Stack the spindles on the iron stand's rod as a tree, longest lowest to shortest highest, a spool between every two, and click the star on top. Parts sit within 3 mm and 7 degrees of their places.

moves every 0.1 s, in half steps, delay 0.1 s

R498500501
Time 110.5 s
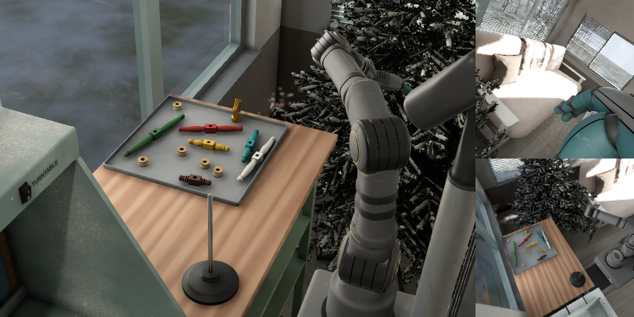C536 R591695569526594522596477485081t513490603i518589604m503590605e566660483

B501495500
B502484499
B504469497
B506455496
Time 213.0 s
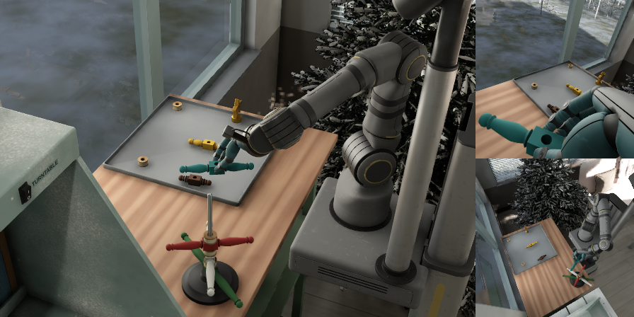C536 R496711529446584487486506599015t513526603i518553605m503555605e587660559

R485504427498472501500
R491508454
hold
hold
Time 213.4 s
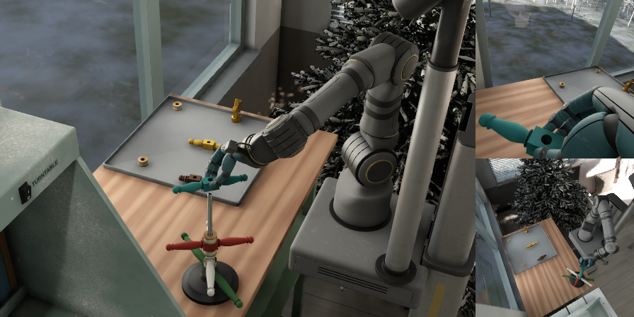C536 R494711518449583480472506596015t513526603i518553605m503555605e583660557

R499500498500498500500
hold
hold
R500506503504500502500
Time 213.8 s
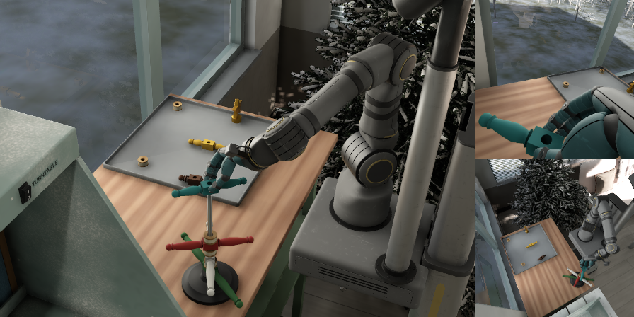C536 R494712517449583479471506595015t513526603i518553605m503555605e583660557

R501512504505500503500
R501520504505500503500
R500526503
R500538503
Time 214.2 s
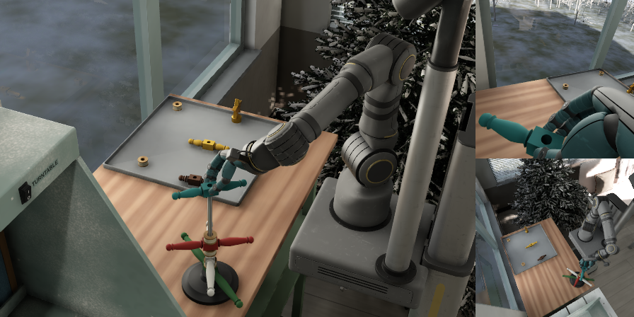C536 R494714517447583481471503596015t513526603i518553605m503555605e582660557

R500554503
R500578503
R500600503
R500610503500500500500
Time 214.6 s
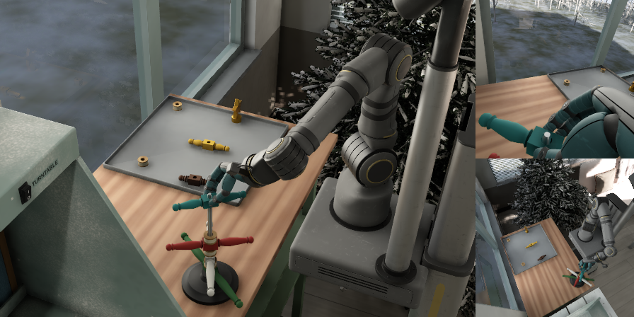C536 R494725517447583482471503596015t513526603i518553605m503555605e579660556

R500606503
R503586503
R503564503t503519493i499486495m501493497
R501538504t501507498i499495499m500497499
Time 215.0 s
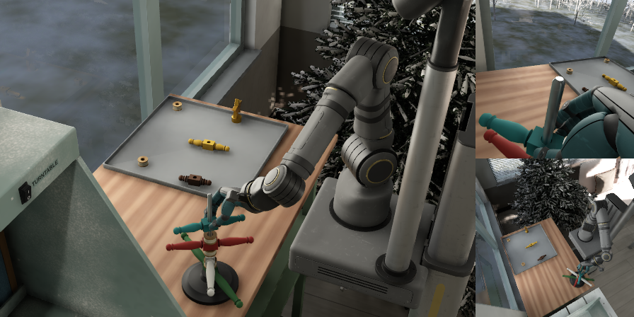C536 R494739517447583482471502596015t514526603i518553605m503555605e572661553

R500520503t500499500i500501500m500501500
Rt499499500i500501500
Rt499499500i500502500m500502500
Rt499498500i500502500m500503500
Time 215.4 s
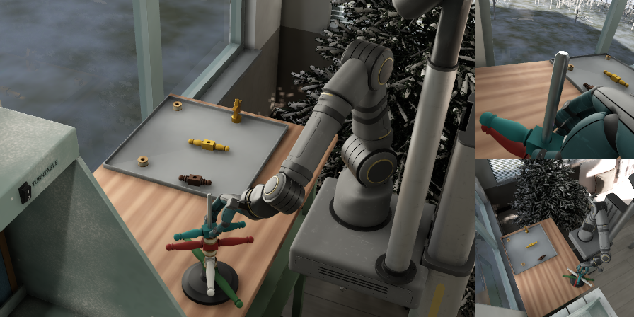C536 R494742517447583482471503596020t514524604i518556605m503556605e570662553

hold
Rm500501500
Rt500499500
Rt500499500i500501500
hold
Rt500499501
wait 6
R498500504
hold
hold
hold
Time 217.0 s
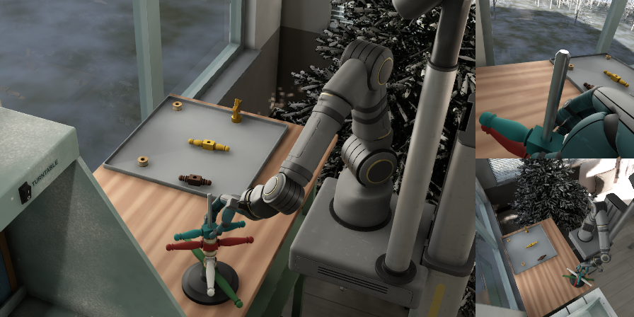C536 R494742517447583482471503596024t513521605i518558605m503558605e570662553

R515484509t500497500i500502500m500502500
R529468517t500494500i500506500m500506500
R537454545
R533450576503500500500t500499500i500501500m500501500
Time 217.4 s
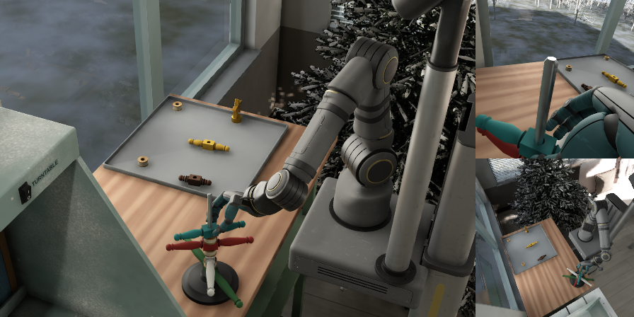C536 R497738519447583481471503596033t513517605i518562605m503563605e576661555

R511466609t500495500i500504500m500504500
R491484631504500499500t500495500i500505500m500505500
R471502645504500499500t500495500
R460512648504500499500
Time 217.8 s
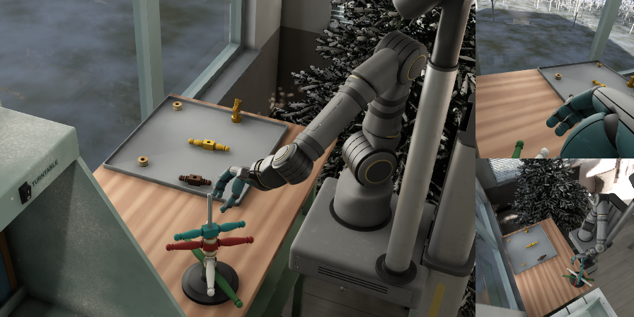C536 R498735537447583483470501596042t513512605i518567605m503567605e590661560

R453518649504500499500
R449522647504500499500
R444530643506500501500
R440534642506500501500
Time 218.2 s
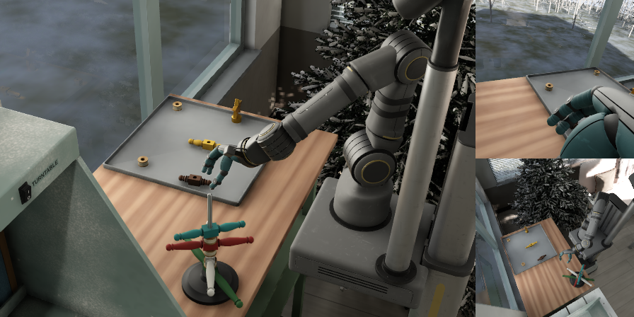C536 R490738560448584484470499595044t513511605i518568605m503568605e590661560

R434540638506500501500
R429544635
R424550631506500501500
R420554627
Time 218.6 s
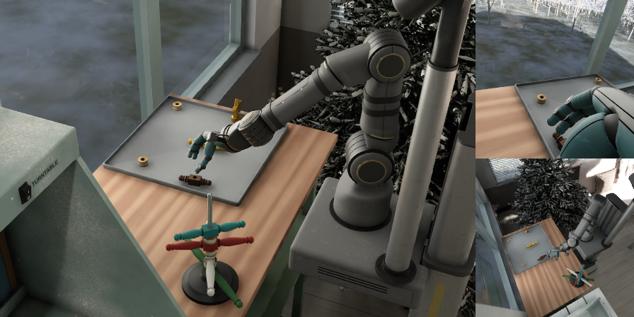C536 R480744580448584486470497595044t513511605i518568605m503568605e577660561

R416558622506500501500
R415560620
R414562619506502501500
R412562617
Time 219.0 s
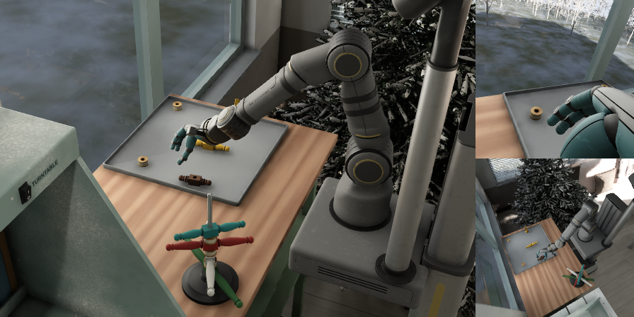C536 R467753599448585489470494595044t513511605i518568605m503568605e559665567

R411562616506500501500
R413562612
R418568602
R423572586503500500500
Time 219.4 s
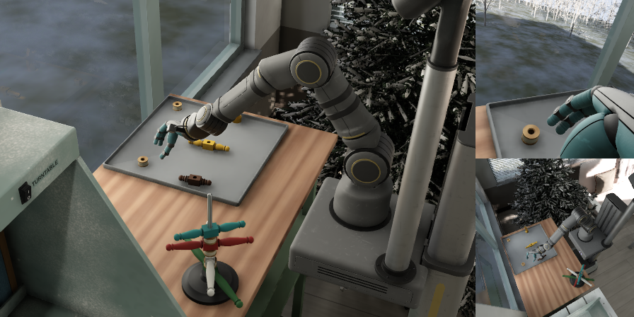C536 R454762616448585490470493595044t513511605i518568605m503568605e543675574

R438568563
R453558541
R471538521
hold
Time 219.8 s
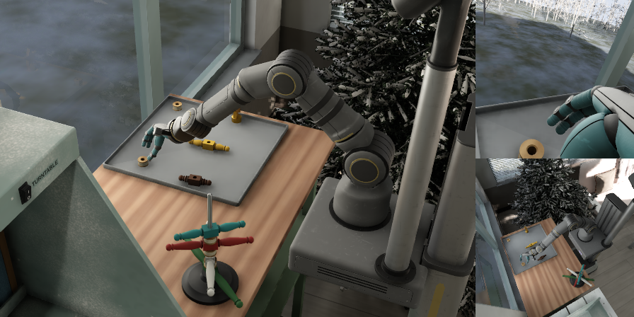C536 R446772625449585491470492595044t513511605i518568605m503568605e534684580

R493508503
hold
hold
hold
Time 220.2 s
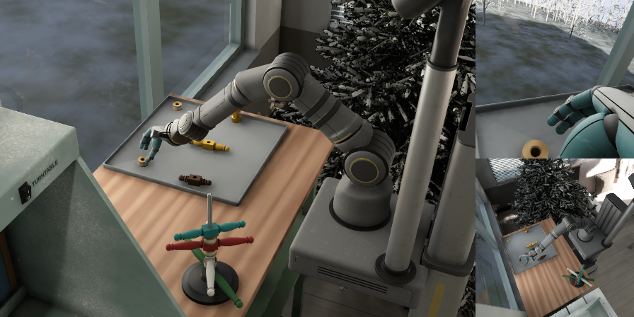C536 R445773625448585491470492595044t513511605i518568605m503568605e533686580

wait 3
R502498499
hold
hold
R500500500
hold
hold
R494512499
R492526499t500504500i500497500m500497500
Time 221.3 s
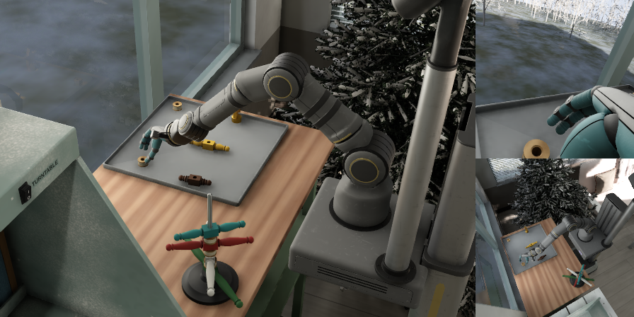C536 R445773625448585491470492595044t513511605i518568605m503568605e533686580

R489536499t500505500i500498500m500499500
R492536499t501514498i499492499m500496499
R494526499t500502500i500499500m500499500
Rt500498500i500499500m500498500
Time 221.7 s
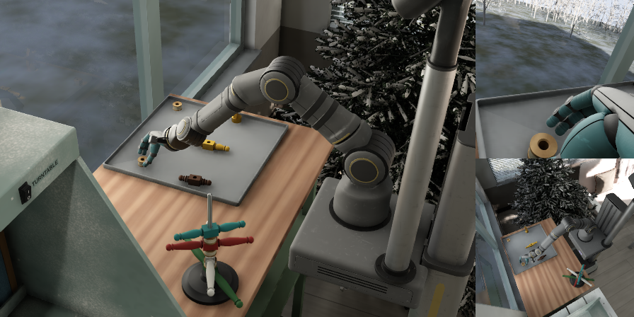C536 R444778624448585491470492595032t513520604i518563605m503565605e531689582

hold
Rt500502500i500497500m500498500
Rt500504500i500492500m500492500
Ri500495500m500489500
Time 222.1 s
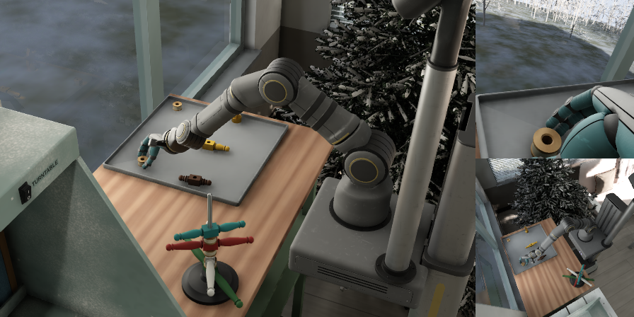C536 R443779624448585492470491595033t513517605i518562605m504565605e531690582

Rt499504500i500495500
Rt499501500m500495500
Ri500499500m500501500
Rt501511497i500493498m500498499
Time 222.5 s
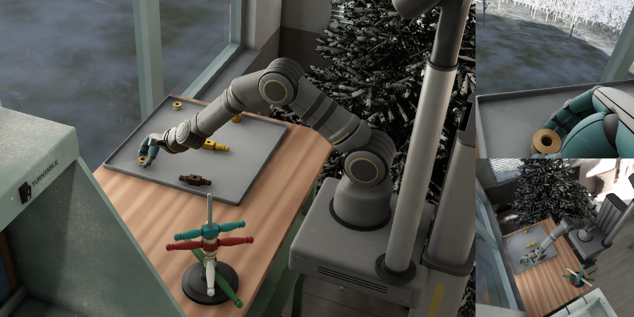C536 R443779625448585492470491595025t513520605i518557606m504557605e531690582

Rt502523493i499486496m500494498
Rt503529489i499481493m500490497
Rt503526490
Rt503526490i499480493m500489497
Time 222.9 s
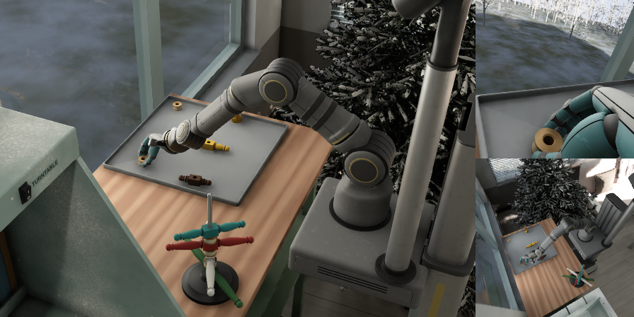C536 R443779625448585492470491595021t513523604i518556605m504557605e531690582

hold
hold
R499480498
R502456496
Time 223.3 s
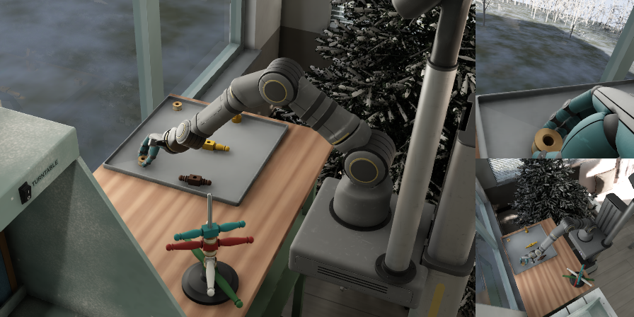C536 R443779624448585491470491595020t513523604i518556605m503556605e531690582

R509424480t503523491i499484494m500492497
R522402457500498500500t502517495i499488496m500494498
R536400427500496500500t502516495i499489496
R549408401500494500500t502517495i499488496
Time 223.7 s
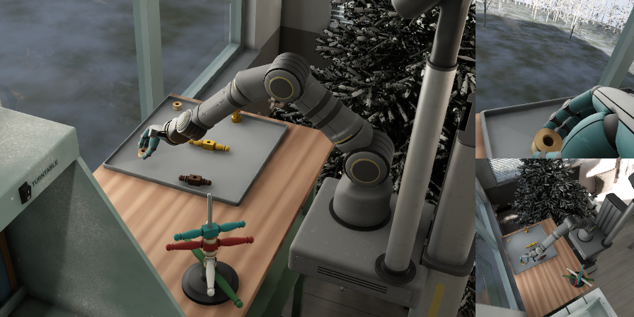C536 R446766619448585491469491595021t513522604i518556605m503556605e536681574

R556418385499492498500t502519494i499487496
R560424377499492498500t503523492i499485495m501493497
R561426376500492497500t503525490i499483494m501492497
R563426374500492497500
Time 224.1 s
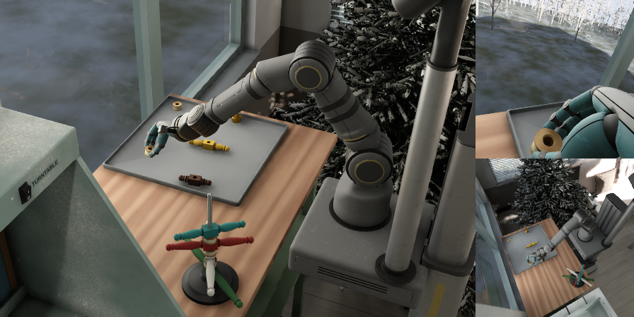C536 R454753601449585489466491594020t513522604i518556605m503555605e549669566

R563426372500492497500t502526490
R563428372499492496500
R562428373499492496500
R562428373499492496500
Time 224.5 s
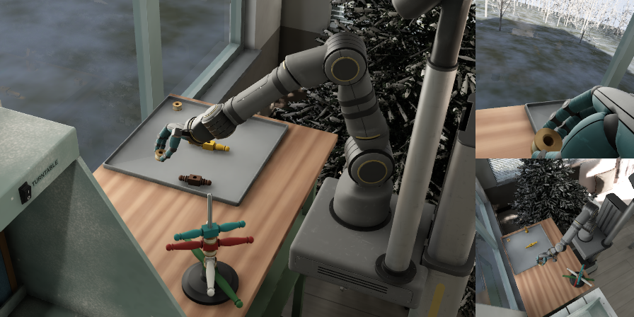C536 R463742581450586487462492592020t513523604i519556605m503556605e565662562

R562426373500492497500t503524491
R562426373500492497500
R562426373500492497500
R562426373499492496500
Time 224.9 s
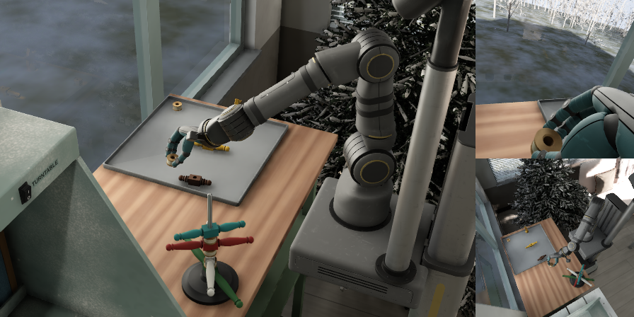C536 R473730561451586485458492591020t513523604i519556605m503556605e578660560

R562424373499492496500
R560424374500490497500
R560424374499490498500
R560428374499492498500
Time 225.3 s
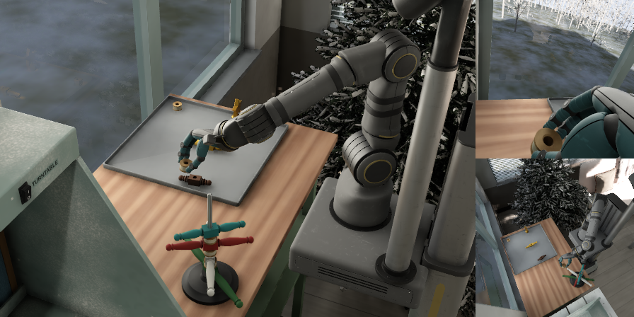C536 R482719542453587483454492588020t513523604i519556605m503556605e586660561

R560442374499492498500
R558462381500494497500
R547484400500494497500
R536500424t502521493i498485495m501493498
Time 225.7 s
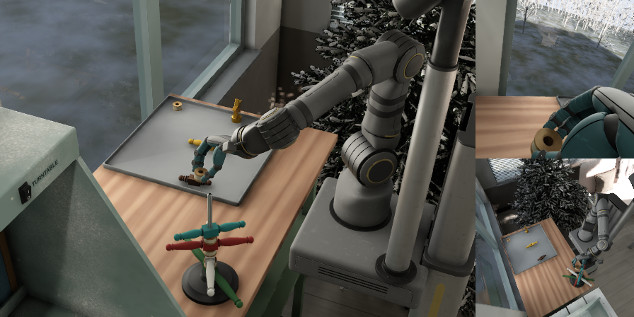C536 R491712523454587482451492587020t513523604i519556605m503556605e586660560

R522506454t501516495i498488496m500495498
hold
Rm500494498
Rt501518494
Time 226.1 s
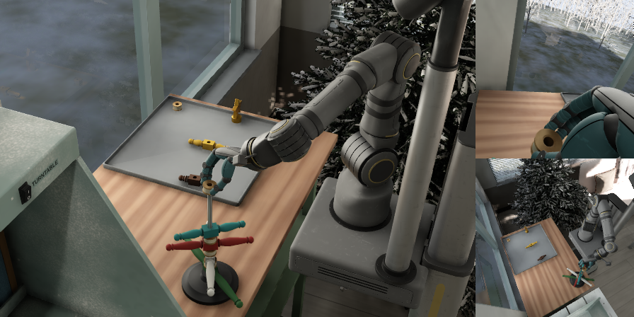C536 R494712517455587481450493586021t513522604i517556605m503556605e585660559

hold
hold
Rt501519494i500487496
hold
R498500504
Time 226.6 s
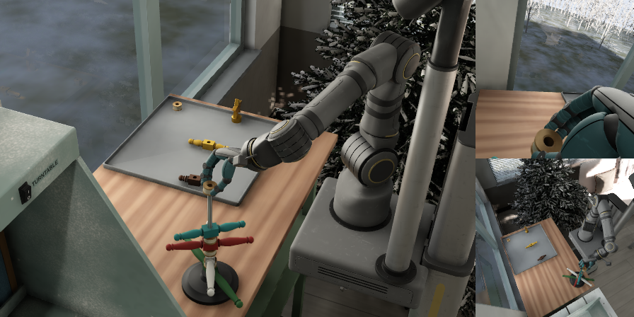C536 R494712517455587481450493586021t513522604i517556605m503556605e585660559

hold
hold
R498506504503500495500
R498512504507500489500
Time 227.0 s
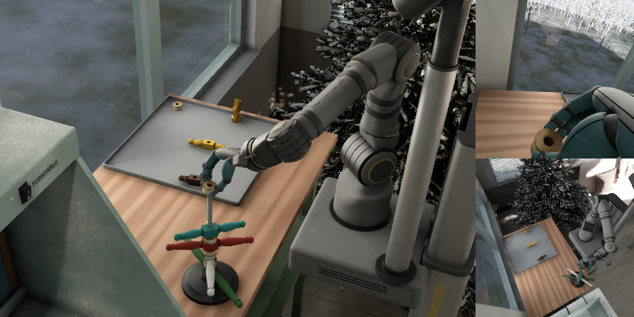C536 R494713517455587481450493586021t513522604i517556605m503556605e584660559

R498520504
R498528504
R498546504502500496500
R500568503
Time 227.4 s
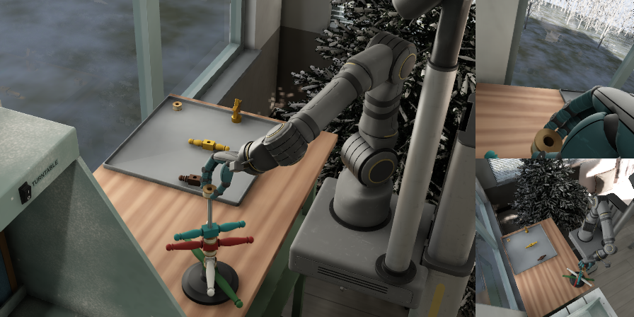C536 R494717517459590484450493586021t513522604i517556605m503556605e582660558

R498592504
R501606504
R501596504
R501576504t500516495i500489497
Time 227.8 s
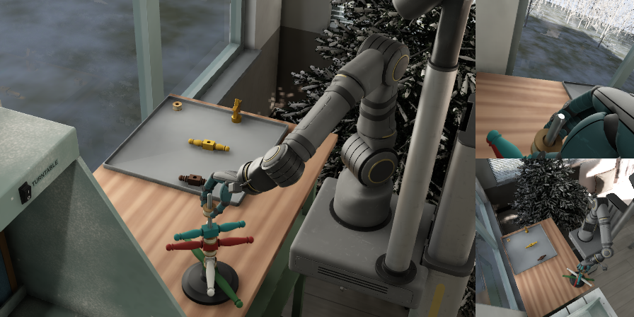C536 R494732517460590484450493586021t513522604i517556605m503556605e577661556

R501548504t500505499i500496499m500498499
Rt500499500i500501500m500501500
R500510503t500499500i499502500m500502500
Rt500499500i499502500m500503500
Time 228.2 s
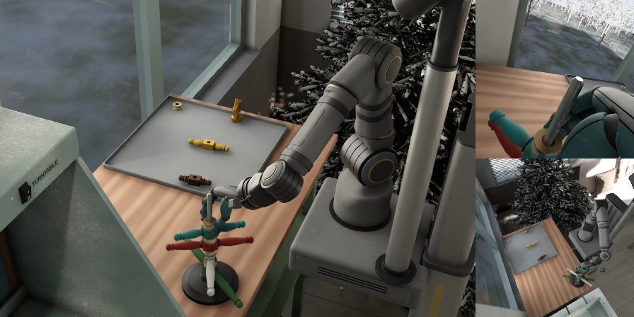C536 R494737517460590484450493586024t514520604i518557605m503557605e575661555

Rt500498500i500502500m500503500
Rt500497500i500504500m500504500
Rt500497500i500503500
hold
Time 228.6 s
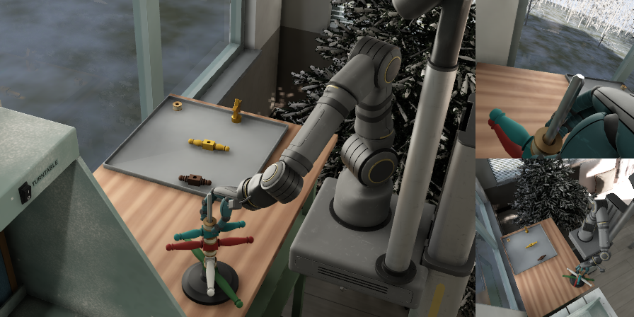C536 R494738517460590484450493586031t513517604i517561605m503561605e574661554

hold
hold
Rt499500500
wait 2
R512482511t500495500i501506500m500506500
R523466522t500494500m500507500
R534458555498506501500t500495500
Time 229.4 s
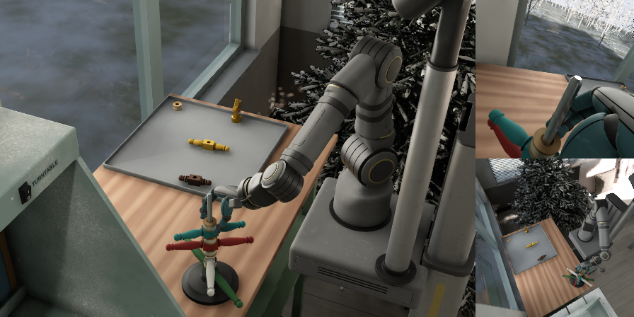C536 R495736518460590484450493586040t513513604i518566605m503566605e577661555

R536464586498512501500t500501500i500499500m500499500
R525488616497520503500t500502500
R509514635497524503500
R498534646495528504500
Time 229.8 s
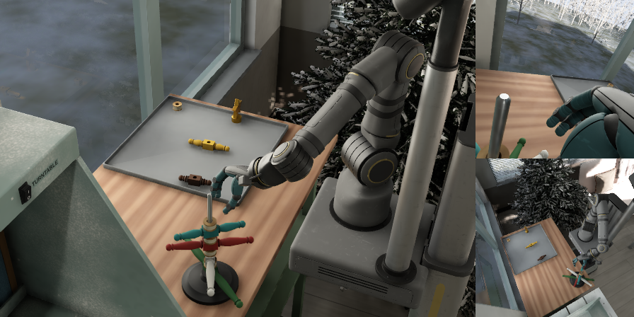C536 R499733533457589486457493590039t513513604i518565605m503565605e589661561

R492542648495530504500
R491544651495530504500
R491546651495530504500
R490546652495530504500
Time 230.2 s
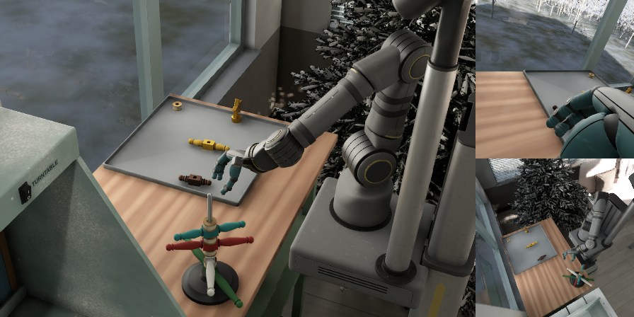C536 R498739556454588491471495596039t513513604i518565605m503565605e592661562

R491546651497532505500
R491546651498532504500
R491546651498532504500
R490546652498530504500
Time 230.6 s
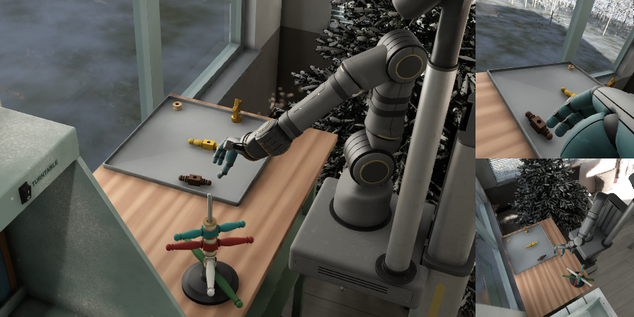C536 R496746579450587497488497599039t513513604i518565605m503565605e587660561

R490546652497530505500
R488546651498530507500
R488546651498530507500
R488546651499532506500
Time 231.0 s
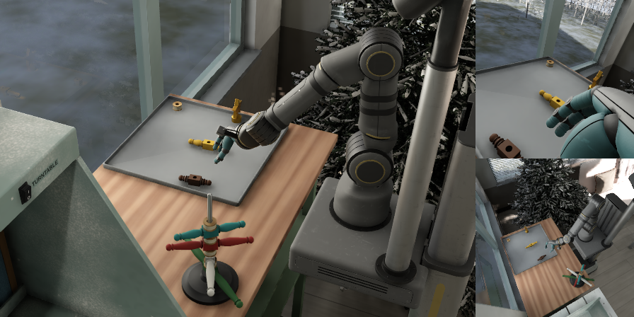C536 R495753603448585503504498600039t513513604i518565605m503565605e575661563

R488546651499532506500
R488548651499530506500
R487550649499530506500
R484556636501526504500
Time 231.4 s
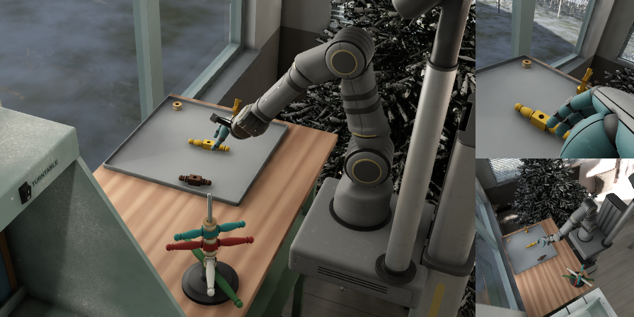C536 R493761626447584511520500598039t513513604i518565605m503565605e560664569

R480562619501522504500
R481560590501514504500
R481554562
R485536535
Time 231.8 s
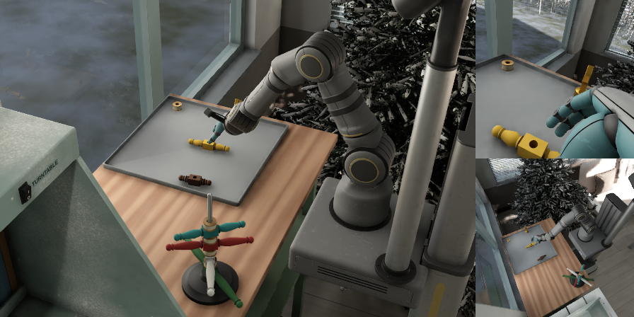C536 R490770642447583516529500596039t513513604i518565605m503565605e548672577

R491520518
hold
hold
hold
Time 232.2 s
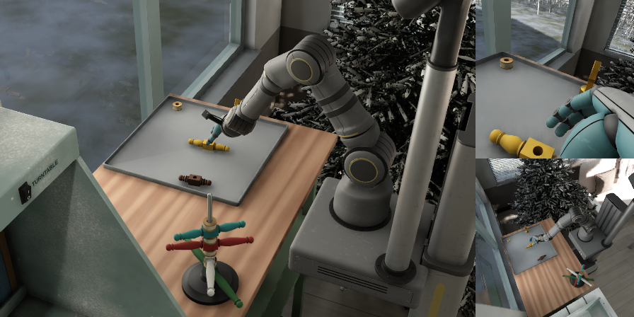C536 R489772644446583516529500596039t513513604i518565605m503565605e546674579

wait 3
R499500498
hold
hold
R496512501
R493526503t500502500i500497500m500498500
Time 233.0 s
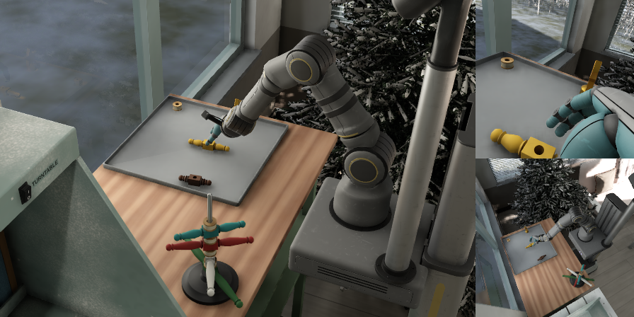C536 R489773644446583516529500596039t513513604i518565605m503565605e545674579

R491536505t500505500i500495500m500496500
R491536505500498500500m500496500
R494526502i500498500m500499500
Rt501512498i500492499m500496500
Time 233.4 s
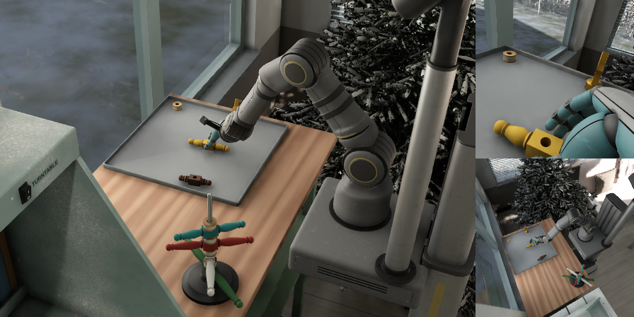C536 R488778644446583516529500596030t513518604i518560605m503561605e542677581

R498506501t500502500i500498500m500499500
Rt501508499i500494499m500496500
Rt501515496i499489497m500493499
Rt502526490i499482494m501489497
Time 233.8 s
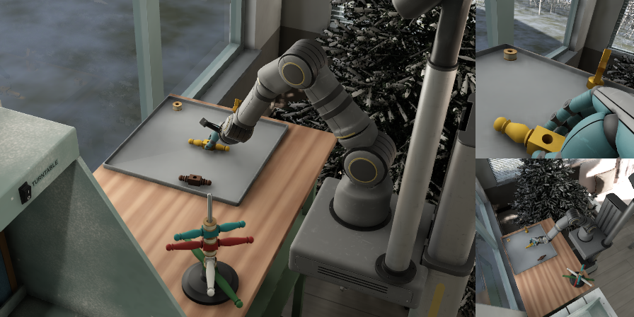C536 R488778644446583516529500596018t513526604i518555605m503558605e542678581

Ri499483494
Rt503524490i499481493m500491497
hold
hold
